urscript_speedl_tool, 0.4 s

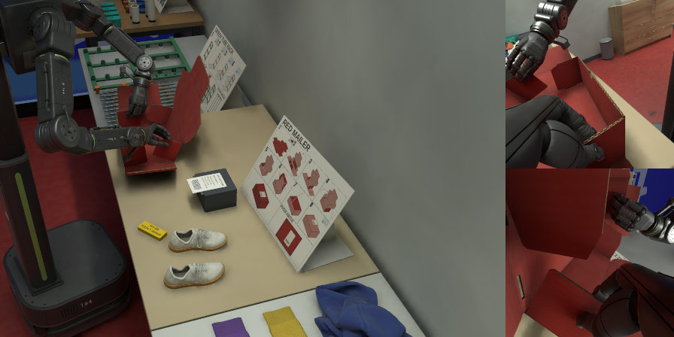R -266 1158 1670, 78 57 24, -28 -1 96, 0, tips 14 35 103, 18 44 106, 3 44 105, -10 36 101, -24 40 92. L -432 1174 1877, -42 90 -11, -27 0 96, 0, tips 13 -33 104, 18 -43 105, 3 -41 105, -11 -40 102, -23 -39 91. Base. Camera 1241, 2 60 80, 100 -4 0

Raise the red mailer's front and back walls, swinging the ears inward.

speedl(in_tool([0.037, 0.001, -0.019, 0.02, -0.48, 0.00]), a=5) # right
rq_move(255) # right
set_thumb([0.000, 0.000, 0.000]) # right
set_index([0.000, -0.001, -0.002]) # right
set_middle([0.000, 0.000, 0.000]) # right
set_ring([-0.002, 0.002, 0.001]) # right
set_little([0.000, 0.000, 0.000]) # right
speedl(in_tool([-0.002, 0.000, 0.000, 0.01, 0.04, 0.00]), a=5) # left
rq_move(255) # left
set_thumb([0.000, 0.000, 0.000]) # left
set_index([0.000, 0.000, 0.000]) # left
set_middle([0.000, 0.000, 0.000]) # left
set_ring([0.000, 0.000, 0.000]) # left
set_little([0.000, 0.000, 0.000]) # left
set_base([0.000, 0.000, 0.000])
